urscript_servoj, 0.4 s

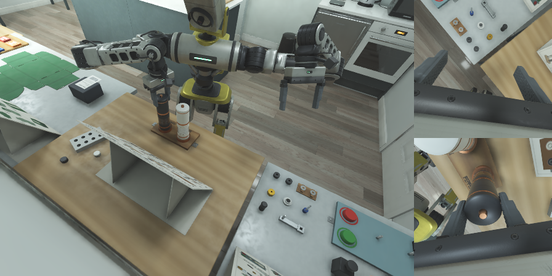R joints 94 42 -71 131 107 -104 -146, 292 -129 181, 0 0 -100, 85 -53 0, 51. L joints 134 85 -89 127 -85 110 -121, 337 373 304, 45 16 -88, 34 -94 0, 110. Torso joints 379. Base. Camera 901 140 704, -65 -7 -75, -19 98 7
servoj([1.6441, 0.7369, -1.2476, 2.2938, 1.8653, -1.8090, -2.5497]) # right
rq_move(136) # right
servoj([2.3460, 1.4815, -1.5586, 2.2144, -1.4844, 1.9126, -2.1072]) # left
rq_move(0) # left
set_torso([0.379])
set_base([0.000, 0.000, 0.0000])

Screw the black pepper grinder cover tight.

servoj([1.6539, 0.7407, -1.2618, 2.2950, 1.8656, -1.7981, -2.3696]) # right
rq_move(143) # right
